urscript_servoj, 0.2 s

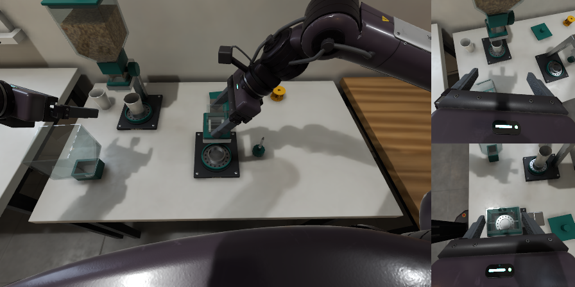R joints 91 56 -79 121 -65 16 -101, 432 -56 219, 7 58 -81, 99 -13 0, 82. L joints 56 88 -33 130 -69 3 -73, 473 275 267, 57 -29 -77, -46 -89 0, 110. Torso joints 670. Base. Camera 124 -9 588, 53 -8 -84, -14 -99 0
servoj([1.5871, 0.9701, -1.3732, 2.1101, -1.1293, 0.2758, -1.7598]) # right
rq_move(66) # right
servoj([0.9778, 1.5427, -0.5834, 2.2659, -1.2110, 0.0512, -1.2665]) # left
rq_move(0) # left
set_torso([0.670])
set_base([0.000, 0.000, 0.0000])

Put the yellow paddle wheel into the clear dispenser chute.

servoj([1.5910, 0.9769, -1.3696, 2.1122, -1.1335, 0.2835, -1.7607]) # right
set_base([0.000, 0.000, -0.0001])
